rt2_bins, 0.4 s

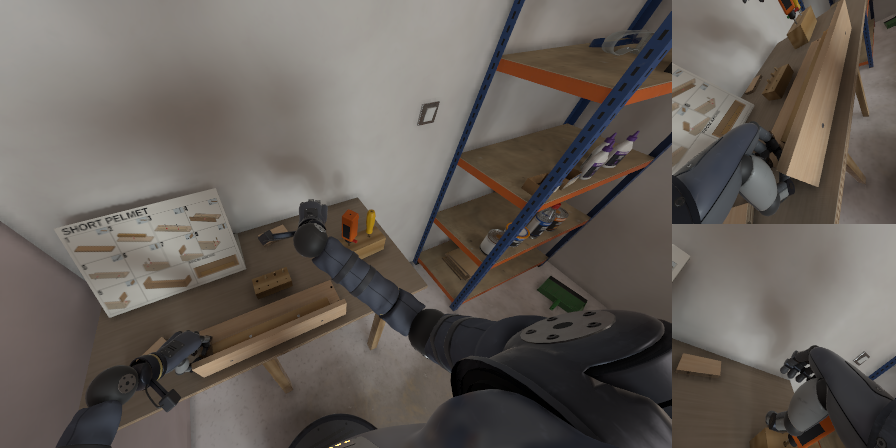R 619 -166 1074, 40 -14 -91, 85 -31 42, 58, tips 15 10 124, 21 83 125, 4 84 125, -12 84 122, -27 86 109. L 453 217 875, 5 -4 -100, -71 70 -6, 0, tips 17 -35 106, 19 -54 108, 7 -45 64, -10 -42 58, -21 -41 52. Base. Camera 123 -33 1602, 63 -28 -72, -41 -91 0

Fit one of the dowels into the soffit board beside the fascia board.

0 128 128 128 128 128 128 100 128 128 128 128 128 128 128 128 128 128 128 128 128 128 128 128 128 128 128 128 128 246 128 133 129 127 122 129 128 128 128 128 128 128 128 128 128 128 128 128
